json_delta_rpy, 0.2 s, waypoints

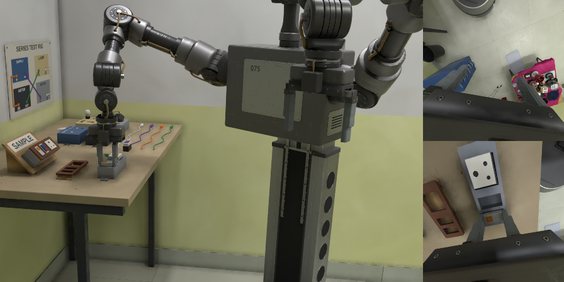R 402 -453 54, 0 0 -100, -57 82 0, 37. L 526 354 324, 0 0 -100, 0 100 0, 110. Base. Camera 1328 753 523, -75 -61 -25, -64 77 3

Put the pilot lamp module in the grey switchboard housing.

{"right": {"position": {"x": -0.2, "y": -1.5, "z": 0.0}, "rotation": {"roll": -0.2, "pitch": 0.0, "yaw": 0.1}, "grip": 0.51}, "left": {"position": {"x": -0.6, "y": -1.1, "z": 0.0}}, "base": {"forward": 1.0, "left": 0.0, "turn_left": -0.1}}
